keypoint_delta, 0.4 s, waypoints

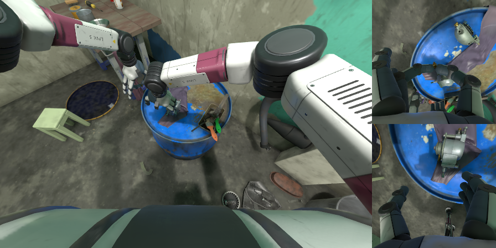R -124 507 370, -14 96 23, 97 18 -14, 109, tips 0 -64 145, 23 63 147, 0 62 147, -23 62 147. L -235 491 490, 0 100 8, 71 -6 70, 3, tips 0 13 129, 23 -87 140, 0 -8 130, -23 -86 141. Camera 664, 0 88 47, 100 0 0

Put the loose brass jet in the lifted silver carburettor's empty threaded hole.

R524504537531504544531489495t500500500i500500500m500500500r500500500 L500500500497499496504499503t500498499i500500500m500503498r500500500
